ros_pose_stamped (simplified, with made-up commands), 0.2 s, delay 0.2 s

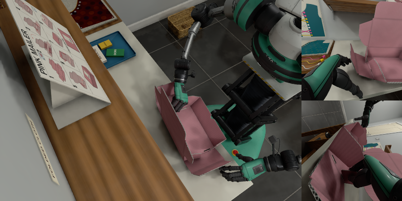R 483 -121 841, 66 7 -74, 4 99 13, 0, tips 12 38 124, 22 50 126, 4 49 126, -13 50 121, -28 51 109. L 417 222 854, 23 -63 -75, -97 -14 -18, 96, tips 15 9 124, 21 -103 125, 4 -104 126, -12 -103 121, -28 -102 103. Base. Camera 876 307 1884, -27 -43 -86, -86 52 1
right_pose: {position: {x: 0.4830, y: -0.1214, z: 0.8411}, orientation: {x: 0.041, y: 0.933, z: 0.054, w: 0.354}}
right_gripper: {position: 0.0000}
right_thumb: {thumb_x: 0.0116, thumb_y: 0.0381, thumb_z: 0.1236}
right_index: {index_x: 0.0217, index_y: 0.0503, index_z: 0.1257}
right_middle: {middle_x: 0.0042, middle_y: 0.0494, middle_z: 0.1257}
right_ring: {ring_x: -0.0131, ring_y: 0.0501, ring_z: 0.1211}
right_little: {little_x: -0.0275, little_y: 0.0509, little_z: 0.1089}
left_pose: {position: {x: 0.4172, y: 0.2223, z: 0.8542}, orientation: {x: 0.683, y: -0.637, z: 0.318, w: 0.161}}
left_gripper: {position: 0.0960}
left_thumb: {thumb_x: 0.0153, thumb_y: 0.0093, thumb_z: 0.1238}
left_index: {index_x: 0.0207, index_y: -0.1029, index_z: 0.1252}
left_middle: {middle_x: 0.0041, middle_y: -0.1035, middle_z: 0.1256}
left_ring: {ring_x: -0.0122, ring_y: -0.1034, ring_z: 0.1214}
left_little: {little_x: -0.0278, little_y: -0.1022, little_z: 0.1033}
base: {forward: 0.0000, left: 0.0000, turn_left: 0.000}

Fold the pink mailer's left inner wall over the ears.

right_pose: {position: {x: 0.4824, y: -0.1227, z: 0.8359}, orientation: {x: 0.043, y: 0.935, z: 0.053, w: 0.348}}
right_thumb: {thumb_x: 0.0224, thumb_y: 0.0734, thumb_z: 0.1047}
right_index: {index_x: 0.0195, index_y: 0.0359, index_z: 0.1191}
right_middle: {middle_x: 0.0053, middle_y: 0.0367, middle_z: 0.1181}
right_ring: {ring_x: -0.0122, ring_y: 0.0460, ring_z: 0.1192}
right_little: {little_x: -0.0268, little_y: 0.0497, little_z: 0.1086}
left_pose: {position: {x: 0.4139, y: 0.2015, z: 0.8499}, orientation: {x: 0.681, y: -0.641, z: 0.316, w: 0.158}}
left_thumb: {thumb_x: 0.0155, thumb_y: 0.0087, thumb_z: 0.1242}
left_index: {index_x: 0.0207, index_y: -0.1030, index_z: 0.1251}
left_middle: {middle_x: 0.0041, middle_y: -0.1033, middle_z: 0.1257}
base: {forward: -0.0001, left: 0.0000, turn_left: 0.000}
